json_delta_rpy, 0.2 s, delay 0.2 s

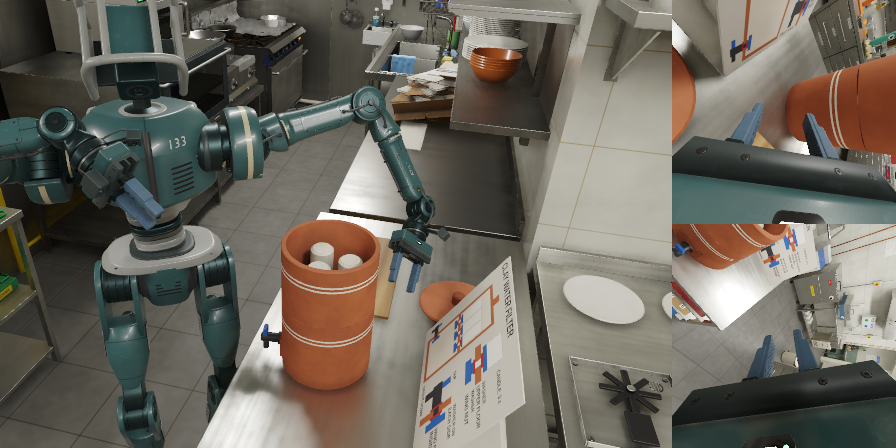R 417 -8 452, 57 58 -58, 40 41 82, 27. L 308 547 121, 65 -49 -58, -4 -78 62, 56. Base. Camera 1259 12 919, -81 30 -51, 32 95 4

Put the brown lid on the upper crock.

{}
